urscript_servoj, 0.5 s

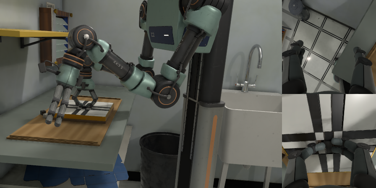R joints -6 12 114 12 -107 -152, 379 -282 44, 0 0 -100, -92 39 0, 14, tips 0 -18 130, 12 13 131, -12 13 131. L joints 16 -7 110 -17 -104 83, 546 243 175, 36 16 -92, 3 -99 -16, 126, tips 0 75 145, 12 -74 147, -12 -74 147. Torso joints 797. Base. Camera 562 973 410, -35 -91 -22, -94 34 6
servoj([-0.1024, 0.2015, 1.9898, 0.2096, -1.8744, -2.6587]) # right
rq_move(227) # right
set_thumb([0.000, -0.018, 0.130]) # right
set_index([0.012, 0.013, 0.131]) # right
set_middle([-0.012, 0.013, 0.131]) # right
servoj([0.2832, -0.1286, 1.9214, -0.2951, -1.8193, 1.4544]) # left
rq_move(0) # left
set_thumb([0.000, 0.075, 0.145]) # left
set_index([0.012, -0.074, 0.147]) # left
set_middle([-0.012, -0.074, 0.147]) # left
set_torso([0.797])
set_base([0.000, 0.000, 0.0000])

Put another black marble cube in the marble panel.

servoj([-0.1675, 0.1731, 2.0524, 0.1782, -1.8747, -2.6602]) # right
rq_move(255) # right
set_thumb([0.000, -0.014, 0.128]) # right
set_index([0.012, 0.010, 0.130]) # right
set_middle([-0.012, 0.010, 0.130]) # right
servoj([0.2839, -0.1283, 1.9199, -0.2948, -1.8187, 1.4547]) # left
set_base([0.000, 0.000, -0.0002])
